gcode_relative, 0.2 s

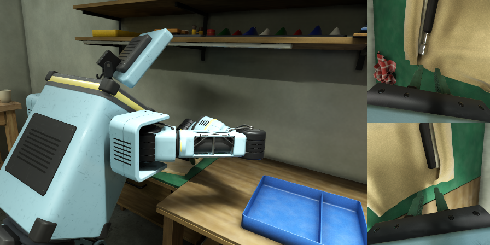R 489 -187 40, 51 6 -86, 86 6 51, 28. L 469 48 41, 51 1 -86, -86 -6 -51, 28. Base. Camera -428 -712 513, 81 53 -27, 56 -83 5

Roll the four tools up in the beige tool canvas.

T1 G91 G1 X-19.4 Y-1.2 Z10.9 A-0.9 B6.2 C-0.5 S30.6
T2 G91 G1 X-20.1 Y-1.3 Z10.1 A0.2 B6.5 C0.5 S30.9
